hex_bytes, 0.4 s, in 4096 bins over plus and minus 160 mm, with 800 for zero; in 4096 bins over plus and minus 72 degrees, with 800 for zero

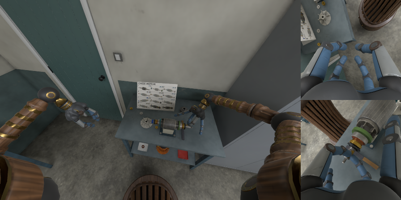R 323 767 439, -54 71 -46, 21 64 74, 1, tips 0 -11 164, 132 0 169, 0 10 163, -121 0 175. L -400 610 376, 42 91 0, 25 -12 -96, 43, tips 0 31 179, 31 0 179, 0 -31 179, -32 0 179. Base. Head 0 46. Camera 896, 0 72 69, 100 0 0

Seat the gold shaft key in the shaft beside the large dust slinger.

7F580683F800800800FFD800800800800800800800800800800800800800800800800800800C69800800800800800800800800800800800800800800800800800
